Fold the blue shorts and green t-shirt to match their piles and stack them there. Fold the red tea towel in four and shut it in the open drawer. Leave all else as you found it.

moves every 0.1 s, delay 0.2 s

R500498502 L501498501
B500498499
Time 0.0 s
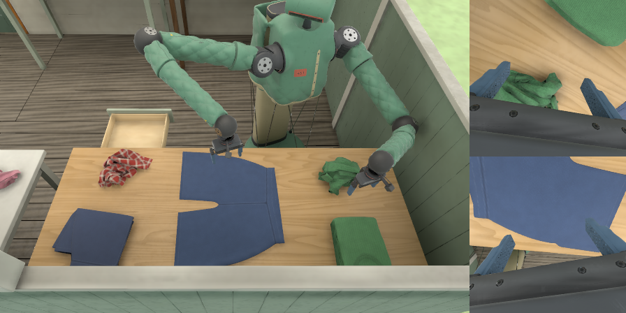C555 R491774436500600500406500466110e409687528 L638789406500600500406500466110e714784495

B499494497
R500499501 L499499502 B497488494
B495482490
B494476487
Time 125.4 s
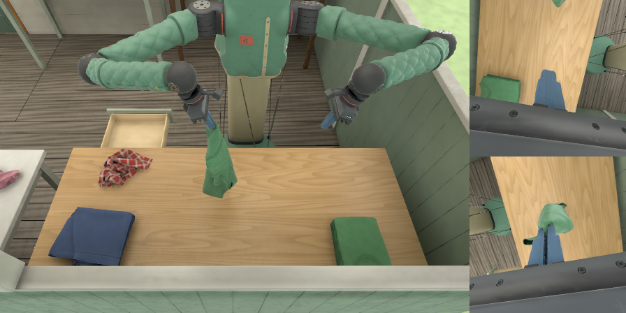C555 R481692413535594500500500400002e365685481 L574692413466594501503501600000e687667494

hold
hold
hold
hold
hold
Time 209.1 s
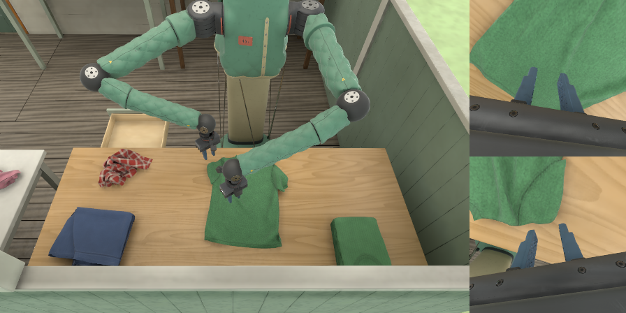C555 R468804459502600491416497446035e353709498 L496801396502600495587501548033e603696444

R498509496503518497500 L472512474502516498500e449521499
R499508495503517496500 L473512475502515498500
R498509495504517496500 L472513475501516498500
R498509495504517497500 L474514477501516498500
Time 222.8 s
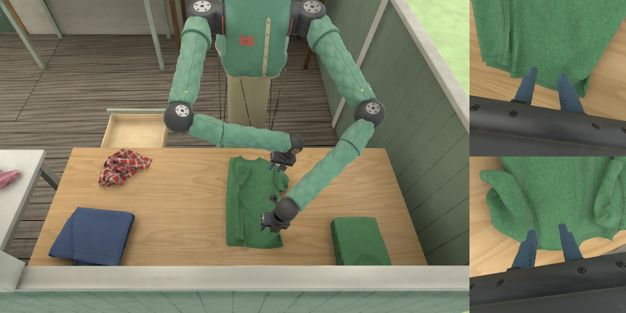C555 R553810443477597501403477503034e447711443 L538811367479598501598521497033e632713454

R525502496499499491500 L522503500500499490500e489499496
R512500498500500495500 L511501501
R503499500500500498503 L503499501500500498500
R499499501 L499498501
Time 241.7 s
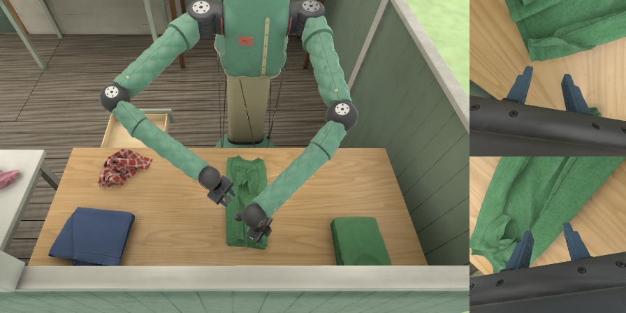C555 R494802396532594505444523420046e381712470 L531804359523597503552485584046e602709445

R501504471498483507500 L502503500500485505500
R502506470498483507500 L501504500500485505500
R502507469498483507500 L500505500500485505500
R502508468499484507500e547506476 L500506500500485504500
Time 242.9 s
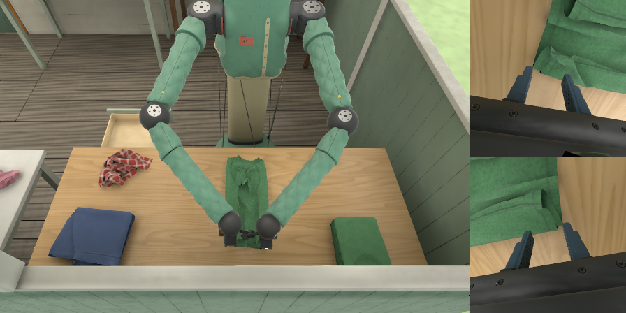C555 R496813359501599512501512401046e422714449 L530812356500599511499489599046e605719448

hold
R501500501 L501499501
R501504500 L501504501
R501510501 L501510500
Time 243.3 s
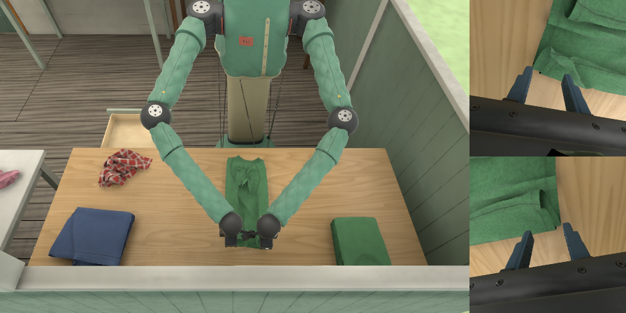C555 R496813359500599512501512401046e423714449 L530812357500599511498489599046e605719448

R501515501e521515497 L502515500
R500518501500500500497e522517497 L502518499
R500516500e522517498 L502516500
R500512501 L501512502
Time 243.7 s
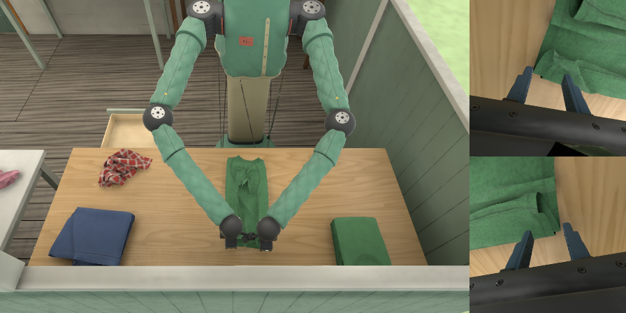C555 R496819359500599512501512401045e425717449 L531819356500599511498489599046e603723448

R501508501 L501508502
R501507502 L500507502
R501504502 L500503501
L501501501
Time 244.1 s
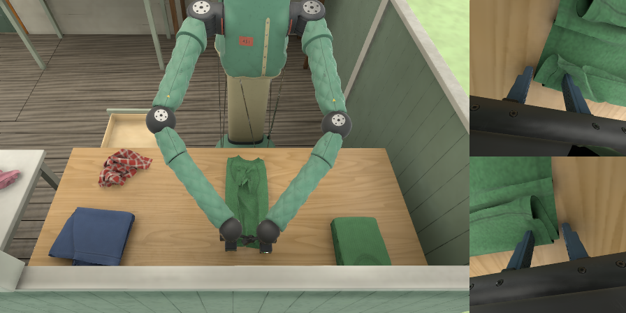C555 R496824359500599512501512401043e427720449 L531824356500599511499489599046e601726449

R501502501
hold
hold
R501502503502500500495 L501500502501500500495
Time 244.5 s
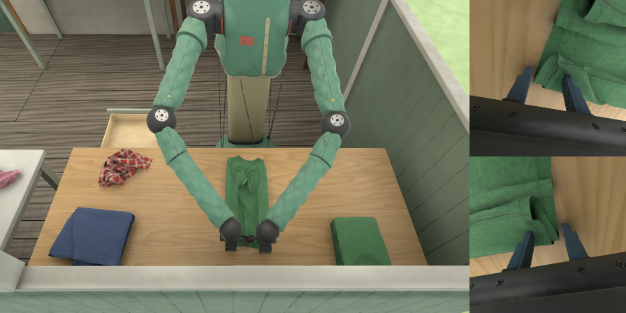C555 R496824358500599511501511401043e427720449 L530824356500599511499489599046e600726449

R501502505503500500489 L501500504502500500488
R501502506503500500500 L501500506503500500500
R501501508504500500490 L501499507503500500492
R501502509505500500490 L501499508504500500500
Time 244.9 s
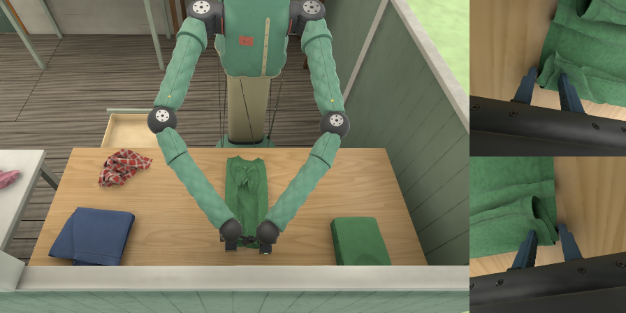C555 R496824359500599513501513401033e428721449 L531824356500599513499487599035e600726449

R501501508505500500493 L501499508505500500493
R501501508506500500500 L500499507505500500500
R501502508508500500490 L500499506506500500493
R501501507509500500493 L500499506508500500500
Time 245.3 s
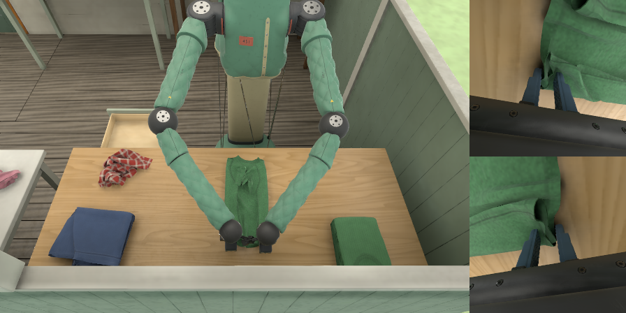C555 R496824361500598519501519402019e429722449 L531824358500598518499482598021e598727449

R501501507510500500492 L500499506510500500494
R500502506510500500500 L501499506510500500500
R500502505508500500500 L501499506508500500500
L501499505505500500495
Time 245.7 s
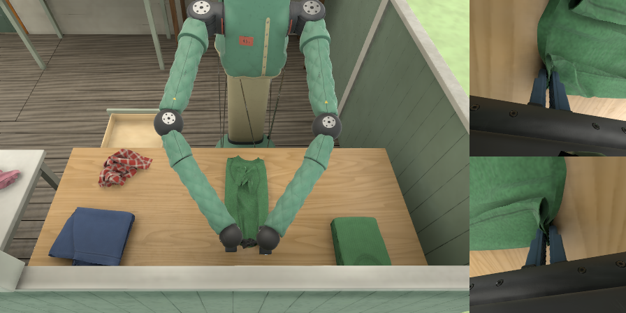C555 R496824362500595532501532405007e436724448 L531824360500595531499469595006e590729449

hold
hold
hold
hold
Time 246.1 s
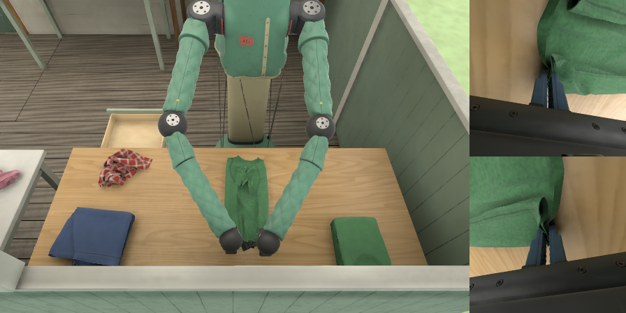C555 R496824362500594534501534406007e438725448 L531824360500594535499465594004e587730449

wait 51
R500495505499500500500 L501492503498500500500
R500486506497500500500e500495499 L501484504495500500500e503493498
R500474507493500500500e488485499 L502473505492500500500e519484495
R501466509491500500495 L501465508490500500500
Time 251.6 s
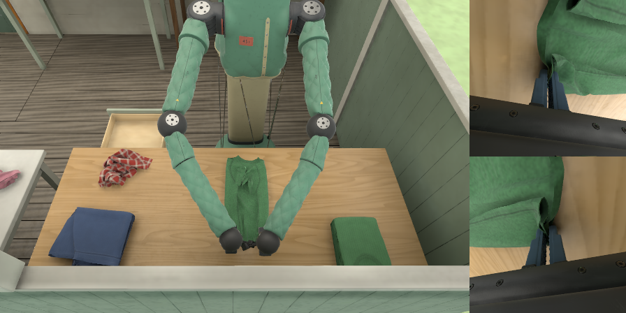C555 R496823363500594533501533406006e433723448 L531823361500594534499466594004e592728449

R501464513490500500500 L501464513490500500500
R501466517491500500500 L500467517491500501500
R501469520492500500500 L501469520492500501500
R501473522492500500500e481485505 L501473522493500500500e522487502
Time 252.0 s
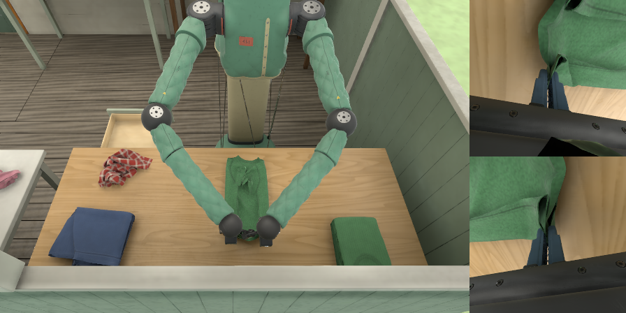C555 R496810367500598520501520402004e417712450 L530810365500598520499480598004e611717449

R501475525492500500500e481485506 L501474524492500500500e521487502
R501476526493500500500e481488507 L501476526492500500500e521488504
R501477529493500500500e482490508 L502477528493500500500e521489505
R501478531493500500500e482491508 L501479531493500500500e518492505
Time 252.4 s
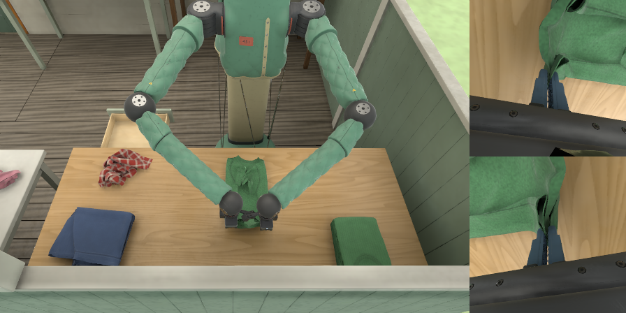C555 R496799377500600508501508400004e404703454 L530799374500600508499492600004e626709451

R501481531493500500500e484492508 L500481531493500501500e517493505
R501484531493500500500e485494508 L501484531493500500500
R501486533493500500500e486496508 L502486532493500500500
R501487533494500500500e487497508 L501487532494500500500
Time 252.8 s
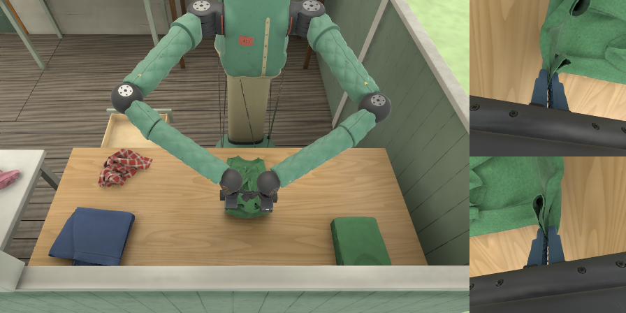C555 R496791389500600497501497400004e394697459 L530790387500600497499503600004e636703454

R501489534494500500500e489497507 L501490534494500500500
R501491535493500500500e488498508 L501491535493500500500
R502493536493500500500e490501507 L502493535493500500500
R501493535493500500500e490500507 L501493534494500500500
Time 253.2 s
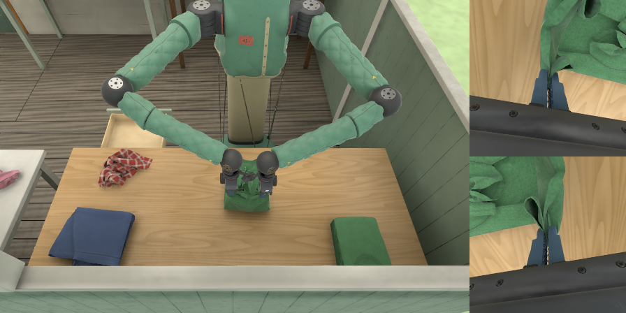C555 R496786403500599487501487401004e386694464 L530786400500599486499514599004e644699457

R501496536494500500500 L501496535494500500500
R501497535494500500500 L501498534494500500500
R501500536493500500500 L501500535493500500500
R501501535493500500500 L501501534493500500500
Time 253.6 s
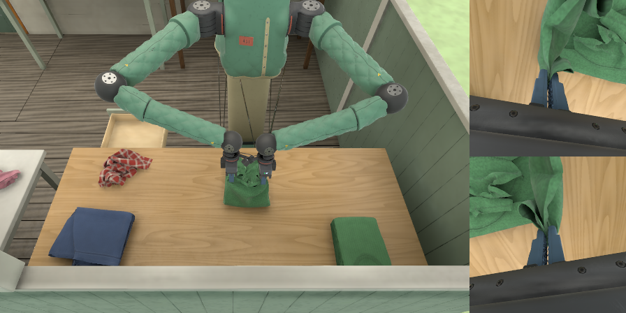C555 R496784418501597477501477403004e380694468 L531784415500597477499523597004e649699460

R501503535493500500500e498507503 L501502535493500500500
R502504535493500501500 L501504534493500500500
R502506534493500501500 L501506533493500500500e500508501
R501509534493500500500 L501509533493500500500e497509500
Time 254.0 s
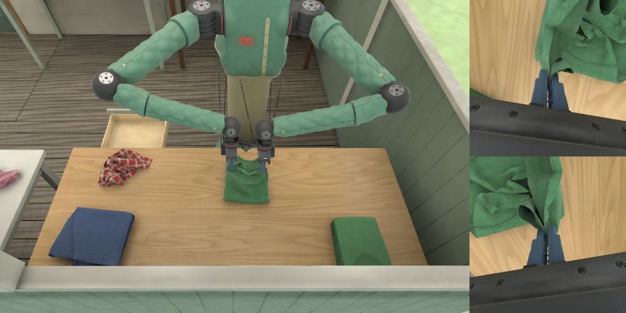C555 R496785433501594467501467406004e377696471 L531785429500594467499533594004e652702462

R501511533493500500500 L501511533493500500500
R501513533493500500500 L501513533493500500500
R501515531492500500500 L501515530492500500500
R501517530492500500500 L501517529492500500500
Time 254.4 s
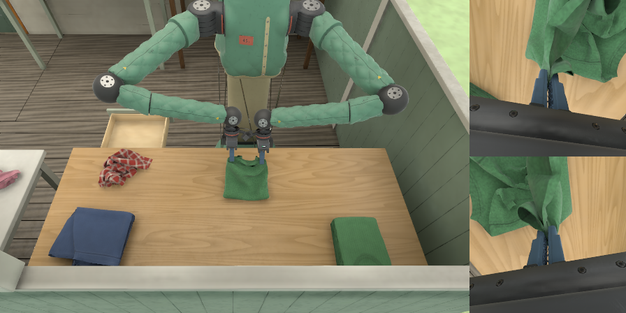C555 R496790447500590457501457410004e377703472 L531789443500590457499543590004e651707462

R501520529492500500500 L501520528492500500500
R501521527491500500500e508526499 L501522526491500500500e490523500
R501525524491500500500 L501525524491500499500
R501525521491500500500 L501525520491500499500
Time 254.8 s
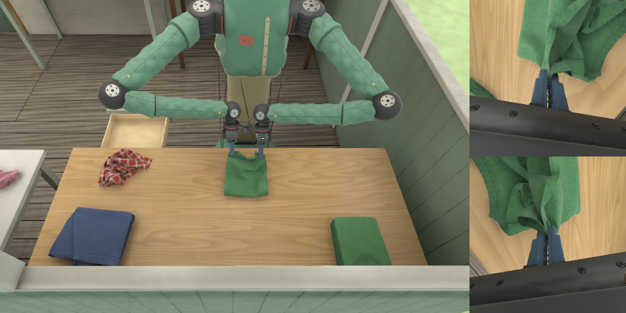C555 R496798459501585447501447415004e378714472 L531797455501585447499553585004e648717462

R501522515492500501500 L501522515493500500500
R501516510494500501500 L501516510494500500500
R502509506 L501509506
hold
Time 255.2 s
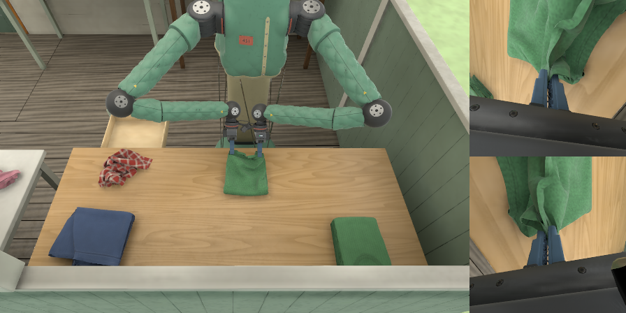C555 R496808466500578437501437422004e382725473 L531807462501578437499563578004e644727463

hold
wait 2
R500499501
R499499500 L502499500
L503500500
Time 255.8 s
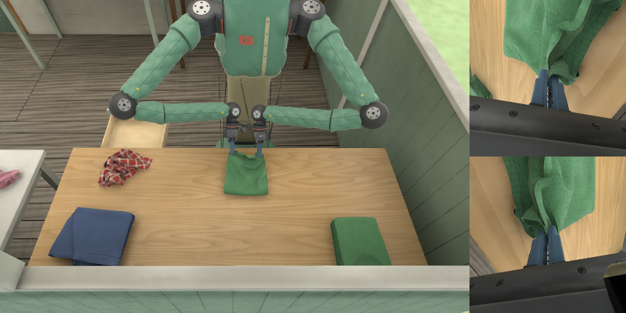C555 R496809467500577436501436423004e382726473 L531809463501577436499564577004e643728463

hold
L501499501
hold
hold
